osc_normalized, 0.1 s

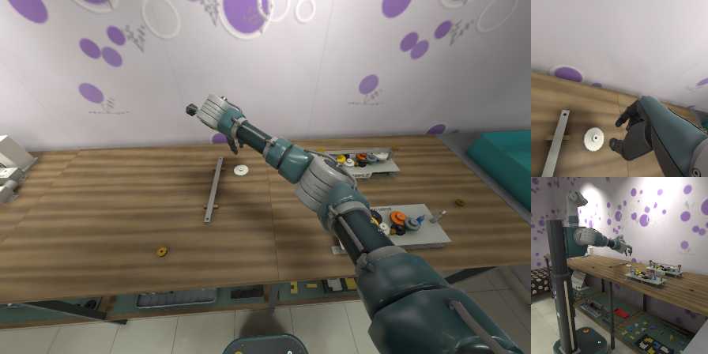R 695 49 128, 0 1 -100, 86 -51 -1, 12, tips 14 27 125, 16 65 127, 6 43 74, -10 40 66, -21 39 59. Base. Camera 133 -7 589, 66 -5 -75, -7 -100 0

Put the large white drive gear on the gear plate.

[0.002, 0.002, -0.116, 0.000, 0.000, 0.000, 0.66, 0.000, 0.000, 0.000, 0.000, 0.000, 0.000, 0.000, 0.000, 0.000, 0.000, 0.000, 0.000, 0.000, 0.000, 0.000, 0.000, 0.000, 0.000]
